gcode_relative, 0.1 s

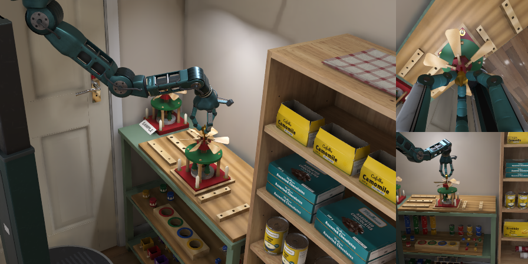R 528 -342 255, 0 0 -100, -99 -15 0, 21, tips 0 -20 152, 15 9 152, -16 9 152. Base. Camera -627 -1562 1193, 59 64 -50, 75 -66 4

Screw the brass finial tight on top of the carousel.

G91 G1 X0.0 Y0.0 Z0.0 A0.0 B0.0 C-6.0 S5.8
M100 (thumb) 0.0 2.0 -1.0
M100 (index) -1.1 -1.0 -2.0
M100 (middle) 2.1 -1.0 -2.0
